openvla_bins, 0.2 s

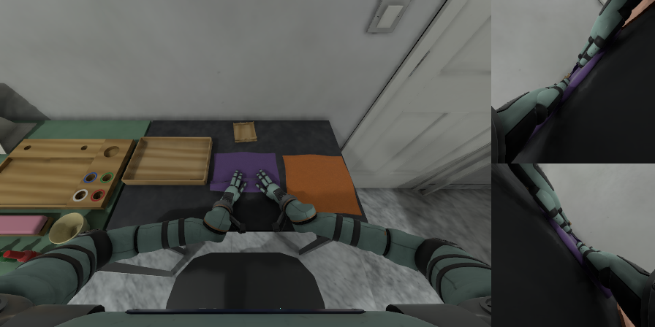R 86 116 696, -19 22 96, -42 -90 12, 24, tips 47 87 62, 22 120 81, 3 129 86. L -41 122 693, 9 19 98, -19 97 -17, 24, tips 46 -88 62, 22 -120 82, 4 -129 86. Base. Head 0 50. Camera 1385, 0 -56 -83

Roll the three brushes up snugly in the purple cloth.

128 108 143 128 128 128 80 128 128 128 128 128 128 128 128 128 128 107 143 128 128 128 79 128 128 128 128 128 128 128 128 128 128 128 128 128 128
